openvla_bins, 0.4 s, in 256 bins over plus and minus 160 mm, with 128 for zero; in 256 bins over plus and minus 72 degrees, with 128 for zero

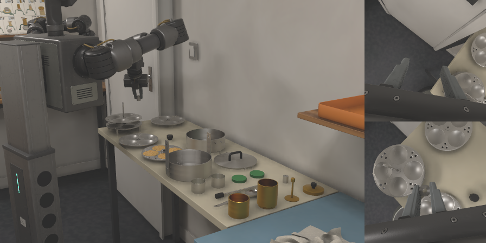R -215 -125 2079, 4 72 69, 100 0 -6, 18. L -444 -277 2343, 26 77 58, 81 15 -56, 60. Base. Camera 1455, -1 -96 -28

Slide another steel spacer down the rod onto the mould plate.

75 115 177 128 113 124 0 128 128 128 128 128 128 139 128 128 128
